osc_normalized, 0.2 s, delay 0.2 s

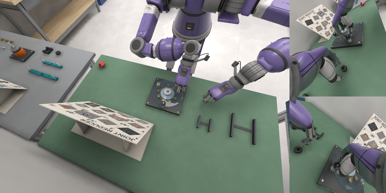R 453 65 56, 0 0 -100, 100 -5 0, 14, tips 11 33 124, 24 62 125, 5 64 124, -10 44 56. L 459 226 44, 0 0 -100, -64 77 0, 35, tips 15 -22 124, 24 -72 125, 6 -71 125, -10 -40 66. Base. Camera 877 59 696, -42 -24 -88, -36 93 -8

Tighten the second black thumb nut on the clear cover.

[0.002, 0.003, 0.000, 0.003, 0.000, -0.114, 1.00, 0.007, 0.001, -0.006, 0.002, -0.007, -0.002, 0.000, 0.000, 0.000, 0.000, 0.000, 0.000, 0.000, 0.000, 0.000, 0.000, 0.000, 0.000, 0.27, 0.000, 0.000, 0.000, 0.000, 0.000, 0.000, 0.000, 0.000, 0.000, 0.000, 0.000, 0.000, 0.000, 0.000, 0.000]
